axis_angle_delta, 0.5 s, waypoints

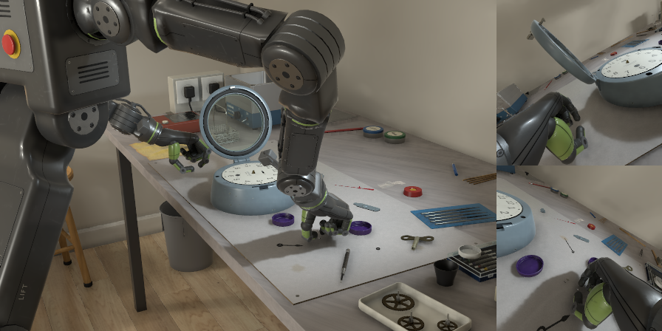R 322 -394 3, 9 23 -97, 97 -26 3, 2, tips 17 34 107, 18 60 108, 6 44 74, -10 40 66, -21 40 60. L 449 45 26, 16 -34 -93, -83 47 -31, 3, tips 17 -34 107, 18 -60 107, 6 -43 74, -10 -40 66, -21 -39 59. Base. Camera -638 -989 554, 74 59 -33, 61 -79 -4

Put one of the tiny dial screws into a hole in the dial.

right position: 0.1 -0.2 -0.2; rotation: -0.43 0.27 -0.86 0.9; gripper: 0.2; thumb: 0.0 0.0 0.0; index: 0.0 0.0 0.0; middle: 0.0 0.0 0.0; ring: 0.0 0.0 0.0; little: -0.1 0.0 -0.1
left position: 0.0 0.0 -0.1; rotation: 0.65 0.04 0.76 0.7; gripper: 0.3; thumb: 0.0 0.0 0.0; index: 0.0 0.0 0.0; middle: 0.0 0.0 0.0; ring: 0.0 0.0 -0.1; little: 0.0 0.0 0.0
base: 0.0 0.0 0.0
